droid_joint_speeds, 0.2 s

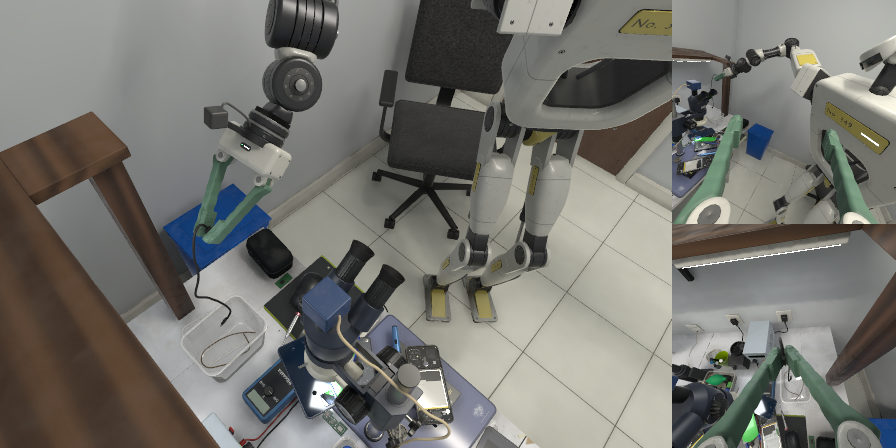R joints 36 118 -40 109 -24 -21 -43, 491 -802 432, 63 -48 -62, -61 -79 0, 4. L joints 93 35 -41 104 -64 53 -105, 416 48 634, -50 -85 -16, -87 48 12, 124. Torso joints 515. Camera 857 -642 960, -59 5 -81, 0 100 5

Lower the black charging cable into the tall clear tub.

[-0.32, -0.42, 0.16, -0.09, -0.18, -0.42, 0.13, 1.00, 0.00, 0.00, 0.00, 0.00, 0.00, 0.00, 0.00, 0.00, 0.000]
